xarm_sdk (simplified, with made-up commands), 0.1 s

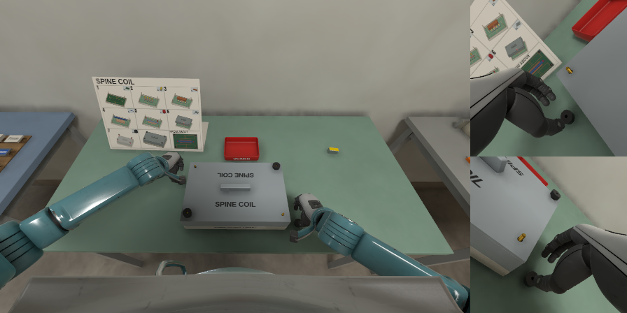R 315 -212 58, 0 0 -100, 100 -6 0, 35, tips 15 22 124, 24 72 125, 6 72 126. L 467 214 66, 0 1 -100, -100 1 0, 36, tips 15 -22 124, 24 -72 126, 7 -72 125. Base. Head 0 53. Camera 101 0 667, 60 0 -80, 0 -100 0
right.set_servo_cartesian([314.9, -212.3, 58.1, 179.8, 0.0, 86.3])
right.set_gripper_position(308)
right.move_thumb(14.5, 21.9, 124.3)
right.move_index(23.9, 71.5, 125.3)
right.move_middle(6.3, 72.0, 125.6)
left.set_servo_cartesian([466.9, 213.8, 66.1, -179.8, 0.4, -90.6])
left.set_gripper_position(316)
left.move_thumb(15.2, -21.7, 124.1)
left.move_index(24.3, -72.5, 125.6)
left.move_middle(7.0, -72.3, 125.4)
base.move(0.0, 0.0, 0.0)
head.move(0.0, 53.4)

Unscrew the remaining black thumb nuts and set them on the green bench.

right.set_servo_cartesian([346.2, -200.6, 97.2, 179.8, 0.3, 78.0])
right.set_gripper_position(313)
right.move_thumb(14.7, 21.2, 124.4)
right.move_index(23.9, 71.6, 125.3)
right.move_middle(6.3, 72.1, 125.6)
left.set_servo_cartesian([459.9, 211.0, 107.4, -180.3, 0.4, -98.4])
left.set_gripper_position(321)
left.move_thumb(15.4, -21.7, 124.1)
left.move_middle(6.9, -72.3, 125.3)
